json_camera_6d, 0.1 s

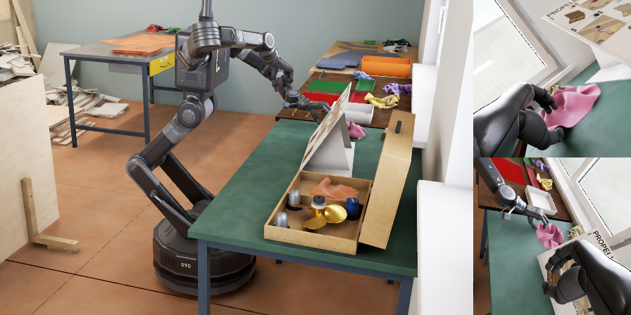R 179 -286 2182, -2 93 36, 86 -17 47, 20, tips 15 29 124, 23 64 126, 6 64 125, -10 40 66, -21 39 60. L 421 -160 2455, 51 85 -11, -60 45 66, 34, tips 15 -22 124, 23 -71 126, 6 -71 125, -10 -40 66, -22 -39 60. Base. Camera 1556, 2 -93 -36
{"right": {"position": [0.179, -0.286, 2.182], "rotation": [-0.503, -0.321, 0.803, 0.864, -0.166, 0.475], "gripper": 0.020, "thumb": [0.015, 0.029, 0.124], "index": [0.023, 0.064, 0.126], "middle": [0.006, 0.064, 0.125], "ring": [-0.010, 0.040, 0.066], "little": [-0.021, 0.039, 0.060]}, "left": {"position": [0.421, -0.160, 2.455], "rotation": [-0.610, 0.271, -0.744, -0.603, 0.450, 0.659], "gripper": 0.034, "thumb": [0.015, -0.022, 0.124], "index": [0.023, -0.071, 0.126], "middle": [0.006, -0.071, 0.125], "ring": [-0.010, -0.040, 0.066], "little": [-0.022, -0.039, 0.060]}, "base": [0.000, 0.000, 0.000]}

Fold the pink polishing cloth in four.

{"right": {"position": [0.179, -0.286, 2.182], "rotation": [-0.502, -0.320, 0.803, 0.864, -0.166, 0.475], "gripper": 0.020, "thumb": [0.015, 0.029, 0.124], "index": [0.023, 0.064, 0.126], "middle": [0.006, 0.064, 0.125], "ring": [-0.010, 0.041, 0.066], "little": [-0.021, 0.039, 0.060]}, "left": {"position": [0.422, -0.156, 2.447], "rotation": [-0.611, 0.272, -0.744, -0.603, 0.450, 0.659], "gripper": 0.034, "thumb": [0.015, -0.023, 0.125], "index": [0.023, -0.071, 0.126], "middle": [0.006, -0.071, 0.125], "ring": [-0.010, -0.040, 0.066], "little": [-0.021, -0.039, 0.059]}, "base": [0.000, 0.000, 0.000]}
